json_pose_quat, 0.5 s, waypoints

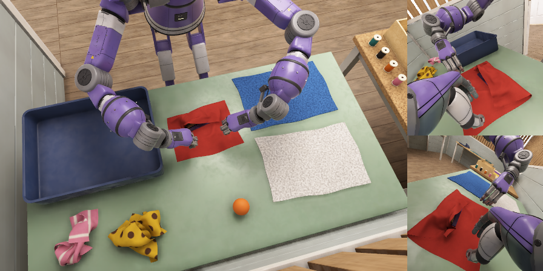R 530 -114 62, -7 0 -100, -1 100 0, 35, tips 15 23 124, 21 73 125, 4 73 125, -13 74 122. L 509 96 68, -19 0 -98, -1 100 0, 38, tips 15 -21 124, 21 -74 125, 4 -74 125, -13 -75 122. Base. Camera 899 -129 1040, -36 10 -93, 25 97 1
{"right": {"position": [0.530, -0.114, 0.062], "rotation": [0.033, 0.005, -0.999, 0.000], "gripper": 0.035, "thumb": [0.015, 0.023, 0.124], "index": [0.021, 0.073, 0.125], "middle": [0.004, 0.073, 0.125], "ring": [-0.013, 0.074, 0.122]}, "left": {"position": [0.509, 0.096, 0.068], "rotation": [0.096, 0.005, -0.995, -0.001], "gripper": 0.038, "thumb": [0.015, -0.021, 0.124], "index": [0.021, -0.074, 0.125], "middle": [0.004, -0.074, 0.125], "ring": [-0.013, -0.075, 0.122]}, "base": [0.000, 0.000, 0.000]}

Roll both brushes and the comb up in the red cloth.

{"right": {"position": [0.567, -0.114, 0.040], "rotation": [0.001, 0.014, -1.000, 0.000], "gripper": 0.036, "thumb": [0.015, 0.021, 0.124], "index": [0.021, 0.072, 0.125], "ring": [-0.013, 0.073, 0.122]}, "left": {"position": [0.558, 0.099, 0.041], "rotation": [0.003, 0.016, -1.000, -0.002], "gripper": 0.035, "thumb": [0.015, -0.021, 0.125], "index": [0.021, -0.073, 0.125], "middle": [0.004, -0.072, 0.126], "ring": [-0.013, -0.073, 0.122]}}
